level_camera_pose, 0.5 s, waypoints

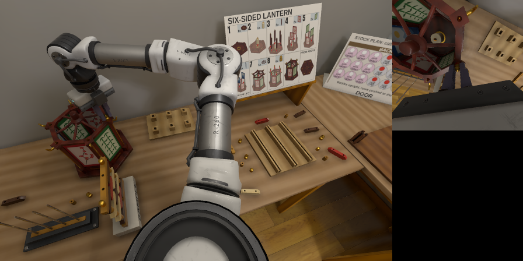R -307 452 420, 0 100 0, 62 0 79, 12. Base. Head 0 52. Camera 681, 0 79 62, 100 0 0
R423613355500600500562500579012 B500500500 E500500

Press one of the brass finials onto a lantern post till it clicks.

R423612355501600500562500579000 E500499
